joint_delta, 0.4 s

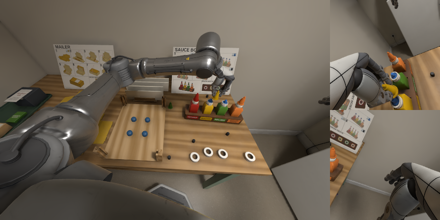R joints 52 105 -42 107 -87 59 -155, 538 -439 247, 0 0 -100, 100 0 0, 104, tips 9 -10 133, 25 112 135, 6 113 135, -11 113 131. L joints 76 34 -58 112 65 -72 36, 603 -79 185, 0 -1 -100, -57 82 -1, 11, tips 16 -33 135, 26 -61 136, 7 -60 135, -11 -47 60. Torso joints 694. Base. Camera 129 24 531, 62 22 -75, 33 -94 0

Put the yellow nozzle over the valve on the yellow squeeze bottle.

R500500500500500500500500m500500500 L491512500500501501493489t501488496i498510496m500503499r500501500 B500500500
